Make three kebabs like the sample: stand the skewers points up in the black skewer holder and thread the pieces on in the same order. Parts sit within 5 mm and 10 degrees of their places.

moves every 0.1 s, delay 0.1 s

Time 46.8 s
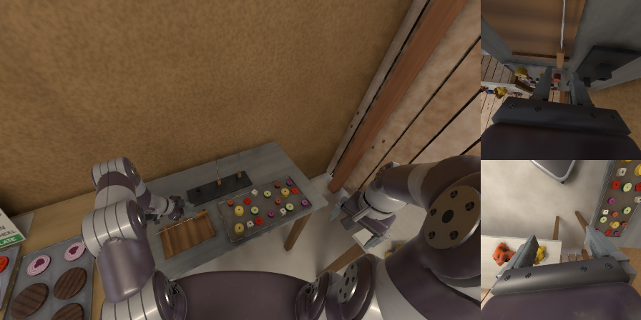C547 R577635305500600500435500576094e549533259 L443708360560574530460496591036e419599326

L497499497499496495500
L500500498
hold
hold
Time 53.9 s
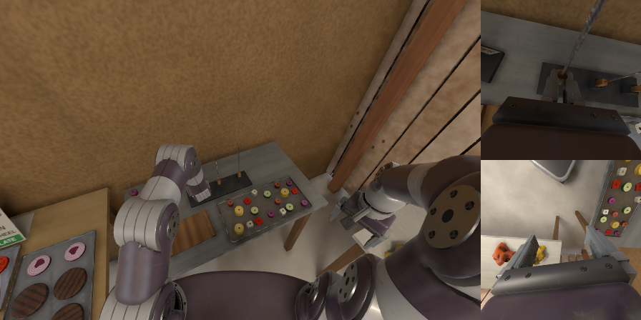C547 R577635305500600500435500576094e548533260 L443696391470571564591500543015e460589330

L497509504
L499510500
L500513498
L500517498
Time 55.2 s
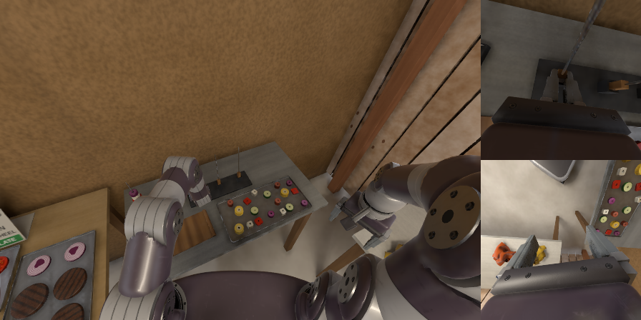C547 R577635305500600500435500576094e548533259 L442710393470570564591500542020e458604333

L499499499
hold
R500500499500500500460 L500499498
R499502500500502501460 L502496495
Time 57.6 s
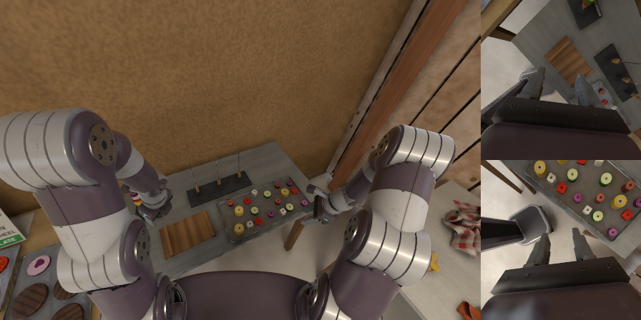C547 R562680338459590514533501594045e575562309 L428654326479597509538500593060e448538286

R493523520505517506500 L490467464496485489500e505492453
R494522520505517506500 L491470469497487490500e508495463
R495522521506517506500 L492474473498489491500e509497472
R495522521506517506500 L494481480498492493500e508498481
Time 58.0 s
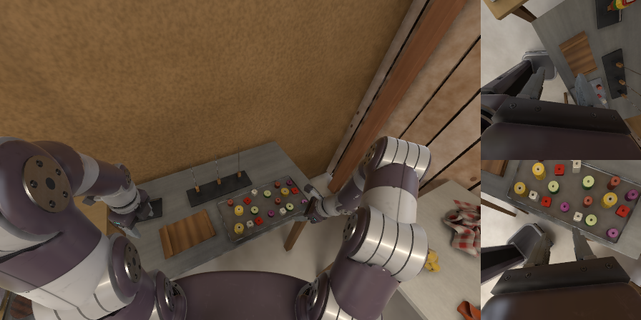C547 R558689346456585529555501583045e577572314 L424640311493600502518499598060e449533267

R495522521506517505500 L496488488499495496500
R495522521506517505500 L498494494499497499500
R495522521507517504500
R495520519507515504500
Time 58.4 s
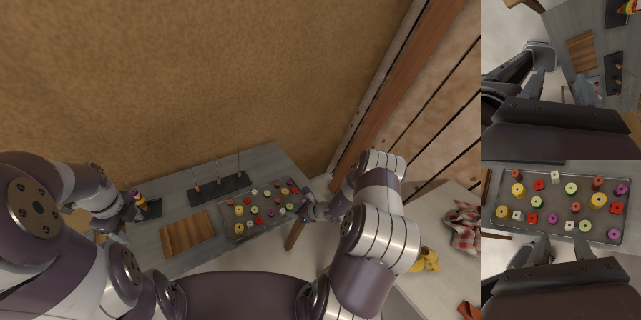C547 R556699355458579545574501567045e576585319 L423634305500600501509499600060e452533261

R497516516506513503500
R498511511504510502500
R499506506503507501500
R500502502
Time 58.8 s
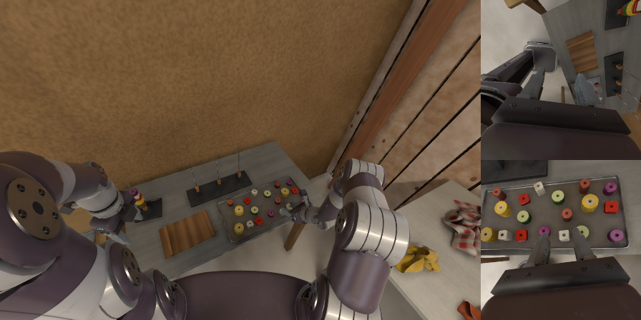C547 R554707362464573558585501552045e573596321 L423634305500600500509500600060e452533261

hold
hold
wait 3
R499499499
R499498499
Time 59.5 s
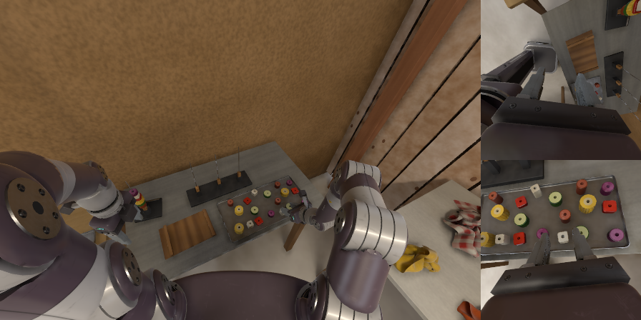C547 R554708363466572560587500550045e573597322 L423634305500600500509500600060e452533261

hold
hold
hold
B500499502
B500497510
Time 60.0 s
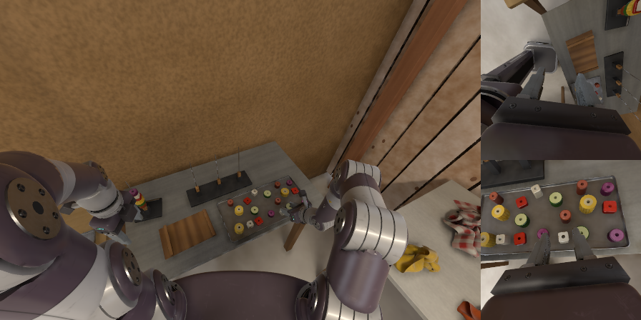C547 R554708363466572560587500550045e572597322 L423634305500600500509500600060e452533261

B500493520
B500488531
B501484541
L502499499500500500500 B501481551
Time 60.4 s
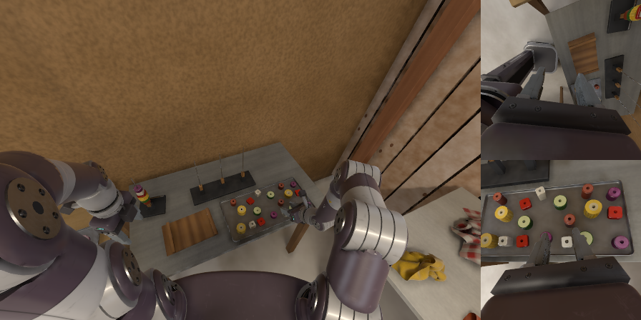C547 R554708363466572560587500550045e573597322 L423634305500600500509500600060e453533261

R501500499 B501479559
B502477565
B502474571
L500499499 B502473575
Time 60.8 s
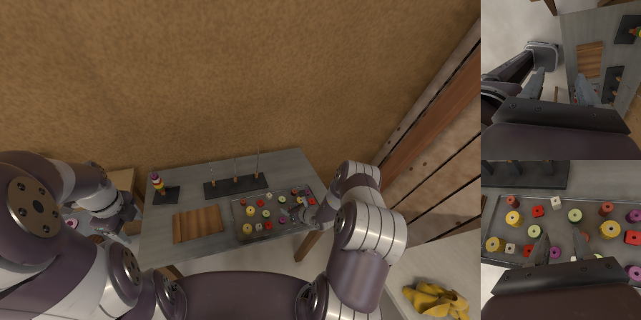C547 R554708363466572560587500550045e572597322 L423634305500600500509500600060e452533261

B502471580
B503471580
B503471580
B503472579
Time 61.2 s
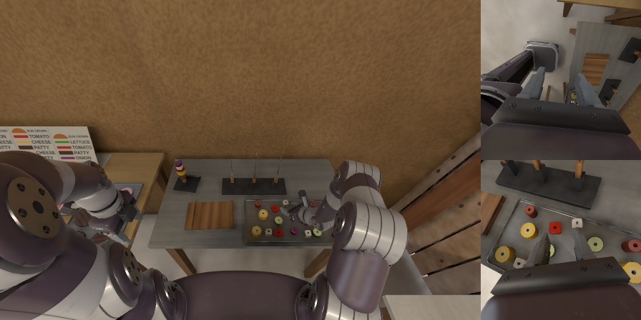C547 R554708363466572560587500550045e572597322 L423634305500600500509500600060e452533261

B502473574
B502474570
B501477564
B501480558
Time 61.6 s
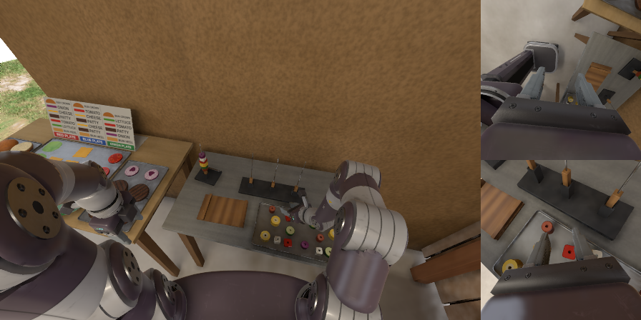C547 R554708363466572560587500550045e572597322 L423634305500600500509500600060e452533261

B501482550
B501485540
B500489529
B500493519
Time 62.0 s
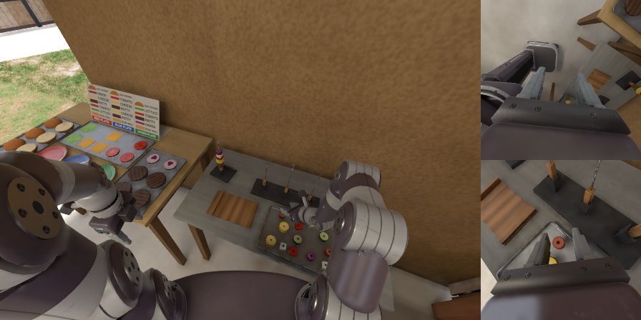C547 R554708363466572560587500550045e572597322 L423634305500600500509500600060e452533261

hold
hold
hold
hold
